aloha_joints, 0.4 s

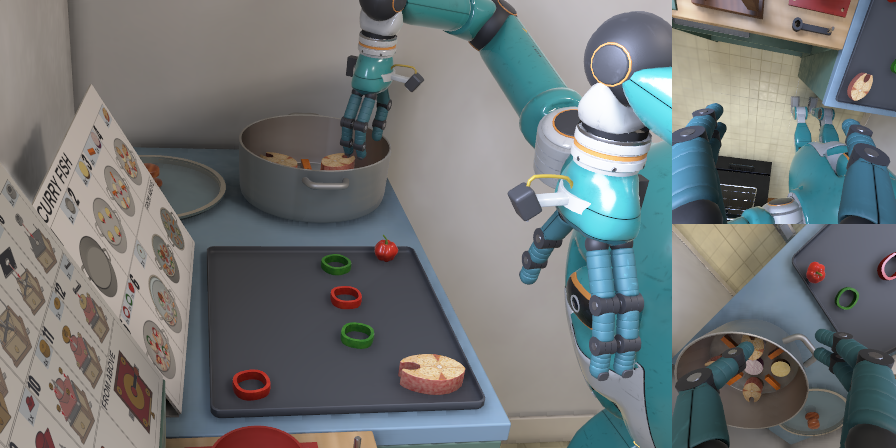R joints 102 118 -52 119 117 -103 -15, 357 -410 172, 0 -2 -100, 67 74 -2, 67, tips 0 -43 145, 12 42 147, -12 42 146. L joints 155 89 -86 113 -51 107 -28, 376 244 264, 0 0 -100, 0 -100 0, 126, tips 0 75 145, 12 -74 147, -12 -74 147. Torso joints 374. Base. Camera 776 783 651, -27 -85 -45, -96 26 8
[2.705, 1.547, -1.506, 1.978, -0.894, 1.872, -0.486, 1.00, 0.000, 0.075, 0.145, 0.012, -0.074, 0.147, -0.012, -0.074, 0.147, 1.777, 2.058, -0.902, 2.068, 2.046, -1.791, -0.267, 0.53, 0.000, -0.043, 0.145, 0.012, 0.042, 0.147, -0.012, 0.042, 0.146, 0.374, 0.000, 0.000, 0.000]

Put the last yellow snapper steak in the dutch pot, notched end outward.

[2.705, 1.548, -1.506, 1.977, -0.894, 1.872, -0.487, 1.00, 0.000, 0.075, 0.145, 0.012, -0.074, 0.147, -0.012, -0.074, 0.147, 1.817, 1.741, -0.792, 2.222, 2.066, -1.817, 0.031, 0.54, 0.000, -0.043, 0.146, 0.012, 0.042, 0.147, -0.012, 0.042, 0.146, 0.374, 0.000, 0.000, 0.000]
